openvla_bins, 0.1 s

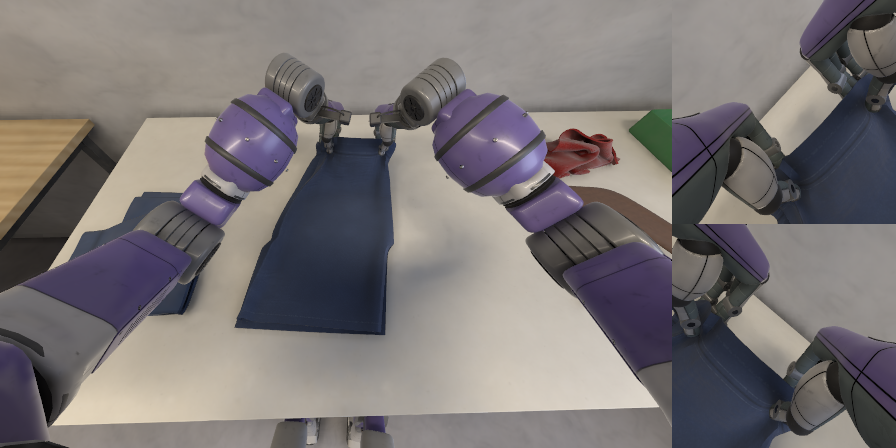R 108 -184 573, -1 50 87, -17 -85 49, 0, tips 16 36 123, 22 48 125, 4 45 125, -13 47 121. L -10 -194 579, 1 50 87, -34 82 -46, 2, tips 16 -31 124, 21 -49 125, 5 -49 126, -13 -48 122. Base. Head 5 58. Camera 488, 0 -53 -85

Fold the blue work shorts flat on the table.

128 130 118 131 127 128 0 128 128 128 128 128 128 128 128 128 128 128 128 127 130 118 131 130 127 0 128 128 128 128 128 128 128 128 128 128 128 128 128 128 128 128 128
